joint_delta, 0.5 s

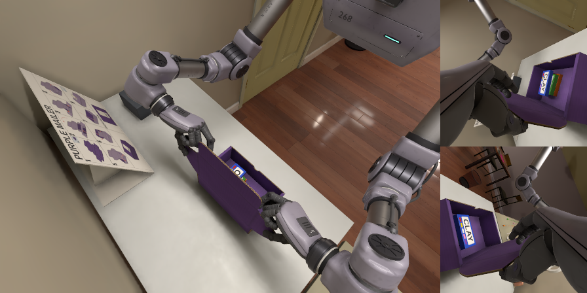R joints 30 11 89 80 -110 -103, 529 -139 200, 28 54 -80, -59 75 30, 49, tips 15 15 124, 23 78 126, 5 79 125, -11 40 66, -27 38 60. L joints 30 7 90 77 -110 -103, 530 117 201, 28 -54 -80, 60 75 -30, 48, tips 15 -15 124, 23 -78 126, 5 -79 125, -11 -40 66, -27 -38 59. Torso joints 556. Base. Camera 718 121 746, -39 -35 -85, -72 69 4

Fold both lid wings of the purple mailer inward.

R417531607511625616467t502527495i499485498m500486497r500500497l500500498 L418523610502615620471t501480496i499512498m500511498r500500497l500500498 B500500500
